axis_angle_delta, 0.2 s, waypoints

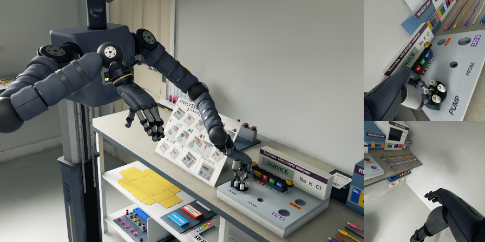R 487 -257 459, 0 0 -100, 100 0 0, 96, tips 15 -12 123, 21 106 124, 4 106 125, -13 107 122, -28 104 102. L 571 256 84, 1 2 -100, -70 -72 -2, 3, tips 16 -33 124, 16 -59 125, 7 -45 62, -10 -43 56, -22 -41 51. Base. Camera 1116 -1002 894, -52 76 -39, 82 57 3

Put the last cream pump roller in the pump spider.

right position: 0.0 0.0 0.0; thumb: 0.0 0.0 0.0
left position: 0.0 0.0 -0.2; rotation: -0.75 0.38 0.54 0.6; gripper: 0.0; thumb: 0.0 -0.4 -0.1; index: 0.0 0.4 -0.1; middle: 0.0 0.0 0.0; ring: 0.0 0.0 0.0; little: 0.1 0.1 0.1
base: 0.0 0.0 0.0
